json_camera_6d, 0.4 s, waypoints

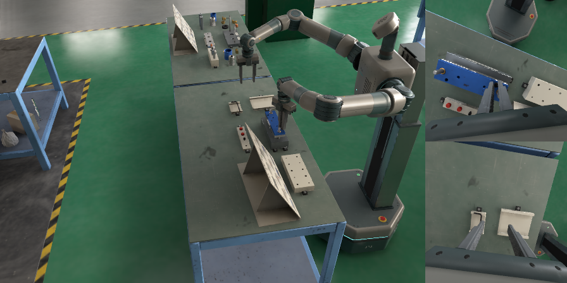R 213 -373 2339, 5 77 63, 99 -12 7, 67. L 372 -81 2044, 5 77 63, 61 47 -63, 12. Base. Camera 1360, -5 -77 -63
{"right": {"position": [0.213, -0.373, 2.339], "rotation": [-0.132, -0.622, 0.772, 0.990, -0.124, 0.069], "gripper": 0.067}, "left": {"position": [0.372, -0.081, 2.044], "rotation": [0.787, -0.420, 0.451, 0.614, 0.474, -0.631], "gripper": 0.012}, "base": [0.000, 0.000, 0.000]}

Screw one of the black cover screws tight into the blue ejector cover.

{"right": {"position": [0.213, -0.374, 2.339], "rotation": [-0.132, -0.623, 0.771, 0.990, -0.124, 0.069], "gripper": 0.067}, "left": {"position": [0.371, -0.081, 2.044], "rotation": [0.578, -0.536, 0.615, 0.815, 0.334, -0.474], "gripper": 0.000}, "base": [0.000, 0.000, 0.000]}
